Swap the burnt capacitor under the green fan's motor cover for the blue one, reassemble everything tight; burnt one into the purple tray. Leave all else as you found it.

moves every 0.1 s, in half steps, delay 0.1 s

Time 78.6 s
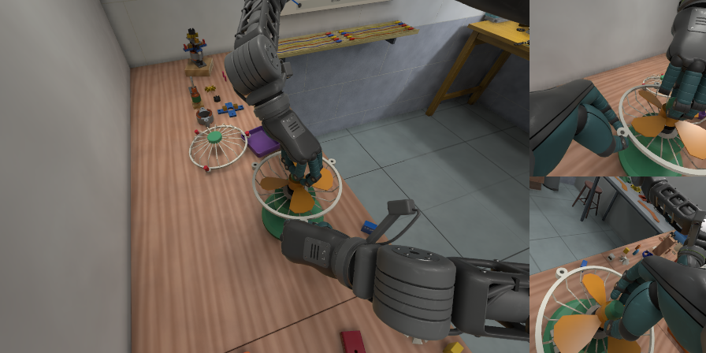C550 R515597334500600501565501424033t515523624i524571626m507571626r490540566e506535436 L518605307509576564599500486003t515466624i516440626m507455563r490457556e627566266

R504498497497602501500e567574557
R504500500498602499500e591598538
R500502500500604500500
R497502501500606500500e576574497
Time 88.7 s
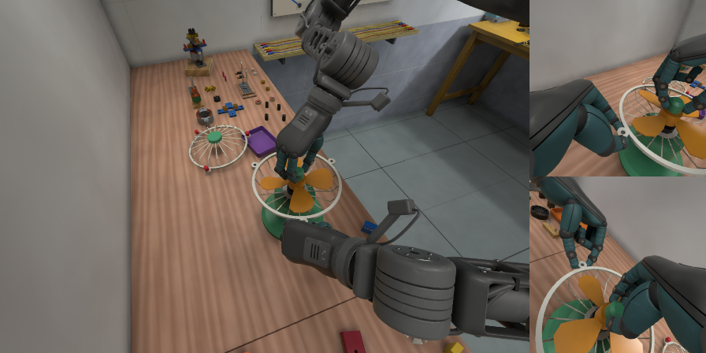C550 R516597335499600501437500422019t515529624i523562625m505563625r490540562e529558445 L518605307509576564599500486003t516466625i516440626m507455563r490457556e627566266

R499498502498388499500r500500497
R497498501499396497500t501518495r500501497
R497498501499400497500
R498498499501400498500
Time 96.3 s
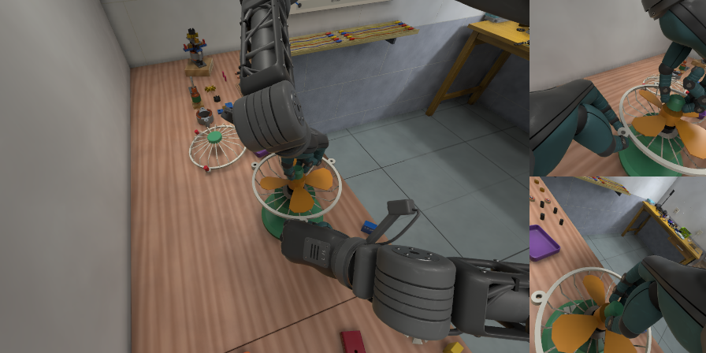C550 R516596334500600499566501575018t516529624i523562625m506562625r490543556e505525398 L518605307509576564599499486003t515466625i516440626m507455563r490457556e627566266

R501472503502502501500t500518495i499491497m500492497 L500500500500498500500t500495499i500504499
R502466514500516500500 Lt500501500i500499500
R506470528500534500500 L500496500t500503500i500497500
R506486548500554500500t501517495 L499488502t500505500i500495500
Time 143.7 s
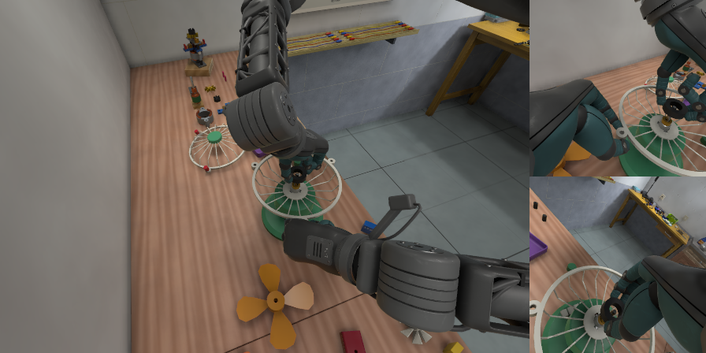C550 R517594336499600499580501560032t515522624i524570625m506569626r490543556e505529404 L519604308507577564599499489013t515473624i515434625m507456565r490457557e628564263

R538472553501564498500t501512497i499493498 L502472501491498500500i500493500m499501508r500501505
R545500561501576498500t501515497i499492498m500494498 L504472505479496501500i500499500m499500506r500501505
R549514566500580500500t501517497m500493498 L509476509462492503500t500499500i500502500m500500506r500501504
R548516568500580500500t501517496i498491498 L510482512449488503500i500503500m500500502r500501504
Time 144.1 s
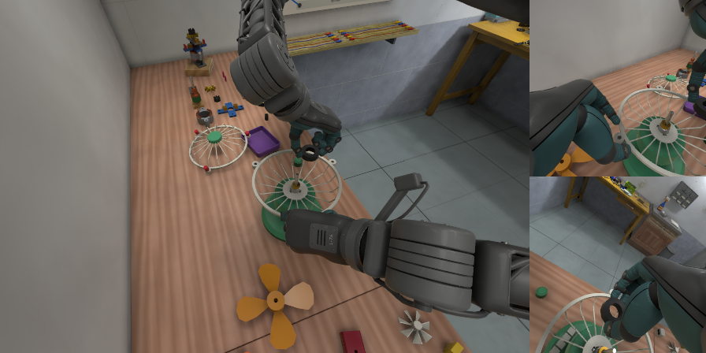C550 R524591346499600500598501522033t515522624i524570625m506569625r490543556e503531421 L519599308506582556600498492019t515476624i515428625m506457572r490459563e628562261

R549518566501582498500 L511488513440486503500m500499502
R547522565501582498500 L507492513436484503500
R547538565500580500500i499491498 L508494511441484501500
R545560561500576500500 L506496510451488499500
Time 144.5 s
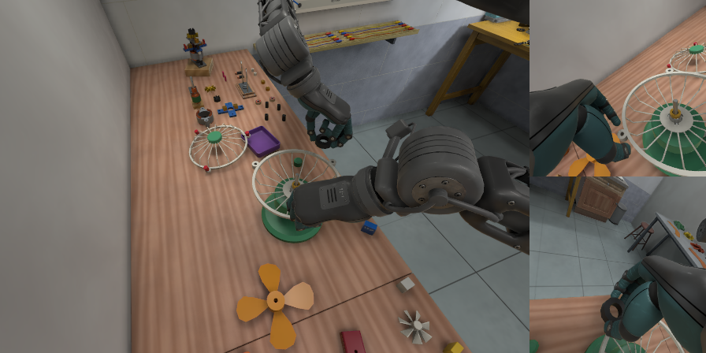C550 R535597361499600500591501458032t515523624i524570625m506570625r490543556e513535456 L521597309501599513600499504017t515476624i515430625m506456574r490460566e626565265

R536590548498560499500 L504498505471494499500
R527612534498544499500 L500498500488498501500
R518622525500534500500
R516616522500526500500 L501502498498500499500
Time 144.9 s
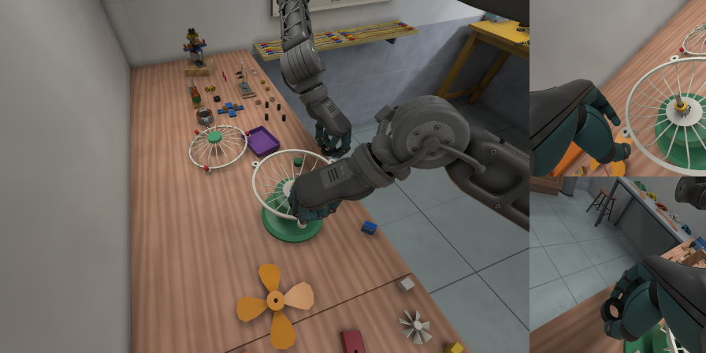C550 R541618370500600500570501429032t515523624i524570625m506570625r490543556e524539468 L521597309501600500600499507017t515476624i515430625m506456574r490460566e624567268

R510596516500516500500 L500502500
R505572507499508502500
R500544500
R500526500t500511498i499493499m501495499
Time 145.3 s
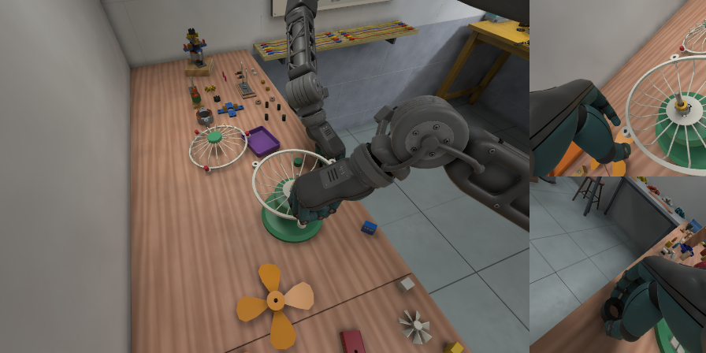C550 R542633372499600500564501424032t515523624i524570625m506570625r490543556e527543468 L522597309501600500600499507017t515476624i515430625m506456574r490460566e623567268

R500518500500500500500
R500516500
Rm500494498
R500502500
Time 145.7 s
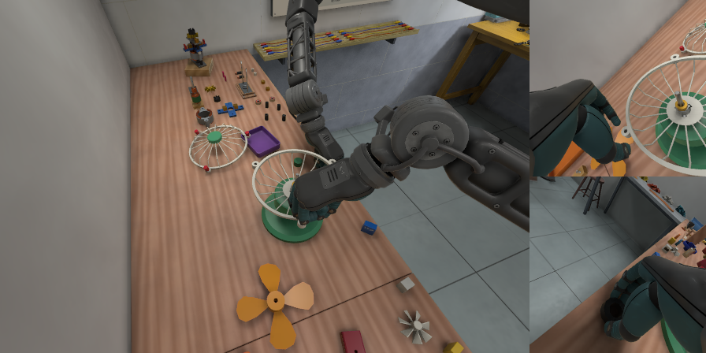C550 R542637372499600500564501423033t514522624i524570626m507570626r490543556e528545466 L522597309501600500600499507017t515476624i515430625m506456574r490460566e623567268

hold
hold
Rt501509498i499495499m500496499 L485514499500504500500
Rt500503500i500499500m500499500 L474530498500508500500t501495499i501505499m500500499r500500499
Rt500499500i500501500m500501500 L478536500t500501500i500499500m500501500r500501500
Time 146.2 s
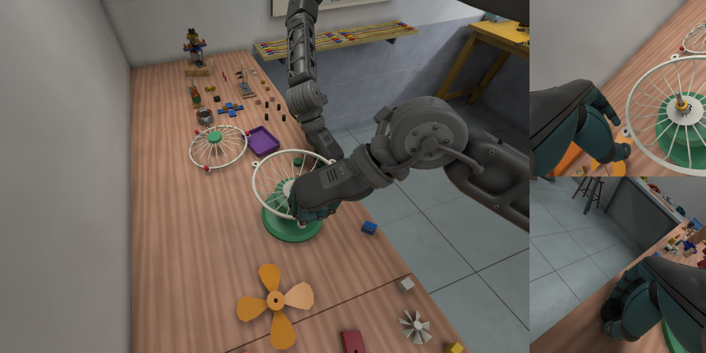C550 R542637372499600500564501424033t514522624i524570626m506570626r490543556e528545466 L520599309501600500600499505017t515475624i515430625m506456574r490460566e622567268

R500498500t500497500i500504500m500504500 L491534500t500495499i500504499m500500499r500500499
R502486501t500495500i500506500m500507500 L500522500t500502501i500498501m500500501r500500501
R500470500t500491500i500510500m500511500r500498504 Lt500496499i500504499m500500499r500500499
R496450498500502500500t501494500i500507500m500507500r500499505 Lt501492498i501509498m500500497r500500497
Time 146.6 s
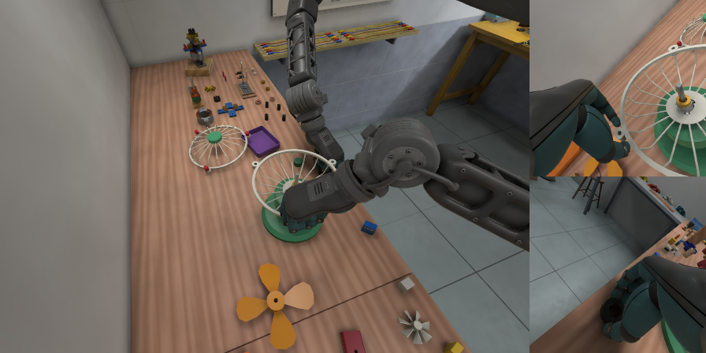C550 R542636372499600500564501424040t514519624i524574626m506573626r490543556e528545467 L518604309501600500600499503013t515473624i515432625m506457574r490460565e622567269

R493432496500504500500r500499505 Lt500502500i499500500m500500501r500500501
R483406494500510500500r500499505 L500500500r500500501
R472386490500518500500r500499505 Li499494502m500500502r500500502
R460376486500524500500r500498504e483450525 Lt500503501
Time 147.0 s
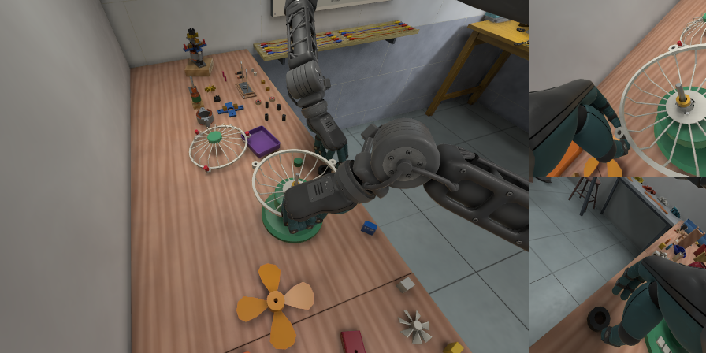C550 R540619371499600500560501420053t515513624i524581626m506581626r490541563e526537472 L518604309501600500600499503014t515473624i515433625m506457574r490460566e622567269

R453382482501530498500t500501500
R427412471500546500500
R404446464500562500500i499499500
R402476463498562499500
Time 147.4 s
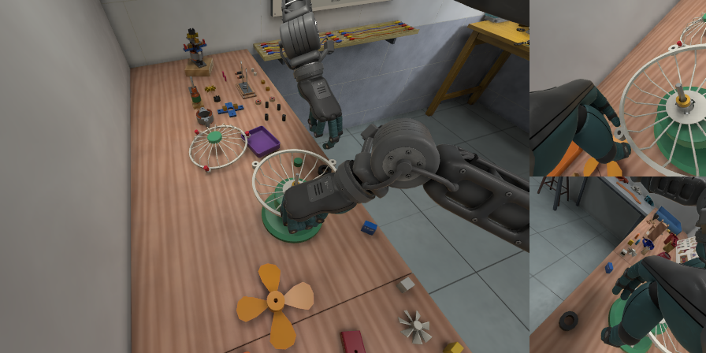C550 R530599367499600500542501409052t515513624i524581626m506581626r490540566e524531475 L518604309501600500600499503017t515475624i515431626m506457574r490460566e622568269

R419492469498552499500
R454500481500532500500
R483500494
hold
